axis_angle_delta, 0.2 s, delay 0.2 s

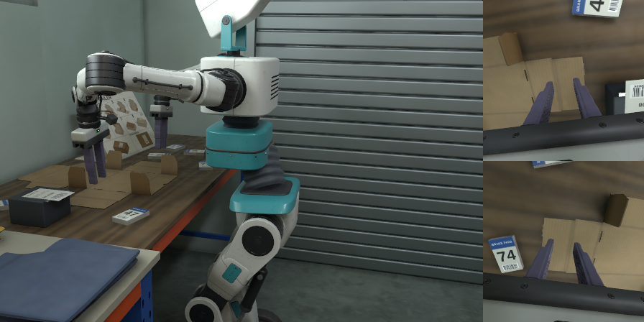R 435 -264 88, 0 14 -99, 2 99 14, 40. L 445 213 89, -1 -14 -99, 2 99 -14, 40. Base. Camera -255 1376 483, 20 -95 -25, -98 -21 3

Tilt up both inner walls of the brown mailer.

right position: 3.1 -3.5 -6.7; rotation: -1.00 -0.02 -0.02 2.1
left position: 3.2 3.3 -6.7; rotation: 0.99 -0.11 0.00 1.8
base: 0.0 0.0 0.0
